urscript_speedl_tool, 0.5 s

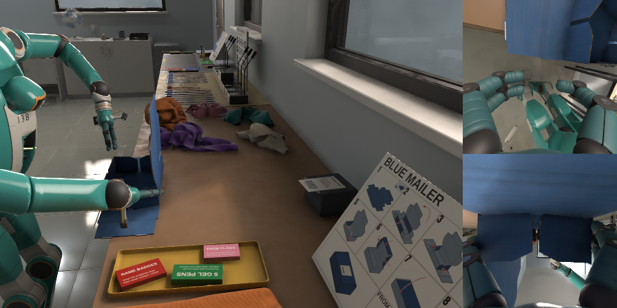R -306 545 991, -12 50 85, -98 8 -19, 126, tips 0 -96 130, 12 83 140, -12 83 140. L -451 519 1321, 22 84 -50, 16 -54 -83, 46, tips 0 32 130, 12 -31 131, -12 -31 130. Base. Camera 576, 0 38 93, 100 0 0

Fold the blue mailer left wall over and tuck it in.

speedl(in_tool([0.000, 0.000, 0.000, 0.00, 0.00, 0.00]), a=5) # right
rq_move(0) # right
set_thumb([0.000, 0.000, 0.000]) # right
set_index([0.000, 0.000, 0.000]) # right
set_middle([0.000, 0.000, 0.000]) # right
speedl(in_tool([0.020, -0.045, 0.121, 0.04, 0.21, 0.09]), a=5) # left
rq_move(162) # left
set_thumb([0.000, 0.000, 0.000]) # left
set_index([0.000, 0.000, 0.000]) # left
set_middle([0.000, 0.000, 0.000]) # left
set_base([0.000, 0.000, 0.000])
